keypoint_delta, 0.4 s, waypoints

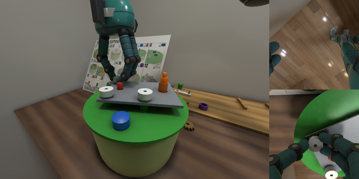R -43 60 220, -1 100 -1, 87 0 -49, 15, tips 0 -16 145, 12 15 146, -12 16 146. L -437 -87 -104, -1 100 1, 95 0 30, 112, tips 0 65 146, 12 -64 147, -12 -64 147. Base. Head -18 24. Camera 215, 0 41 91, 100 0 0

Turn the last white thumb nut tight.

R501499501527501502475500496t500518492i500488496m500489496 L500500500t500501500i500500500m500500500 B500500500
